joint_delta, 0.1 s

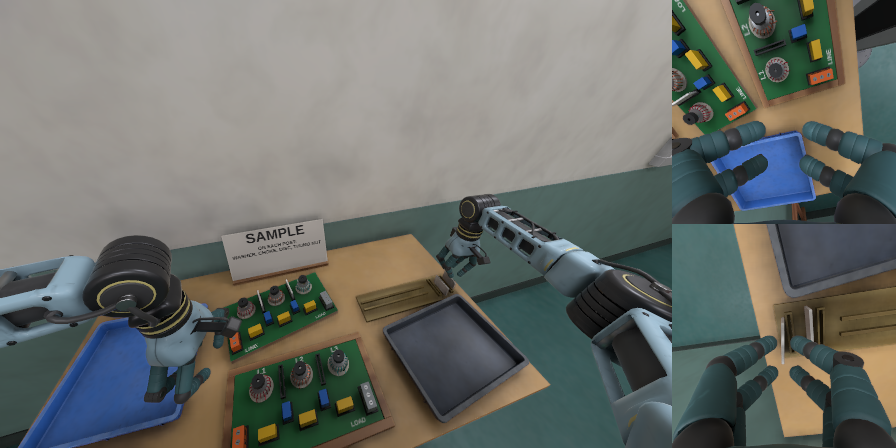R joints 69 55 -67 60 77 -89 -86, 546 -461 72, 0 0 -100, 3 100 0, 13, tips 19 -15 131, 19 14 131, -19 14 131, -19 -14 131. L joints 110 58 -103 133 -80 86 -119, 350 170 178, 1 -1 -100, -98 21 -1, 30, tips 19 23 109, 19 -23 109, -19 -23 109, -19 23 109. Torso joints 653. Base. Camera 140 -17 590, 80 -15 -58, -19 -98 0

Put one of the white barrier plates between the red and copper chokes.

R501499500497500499503501t500500500i500499500m500500500r500500500 L514631483534484538554499t500500500i500500500m500500499r500500499 B500500500
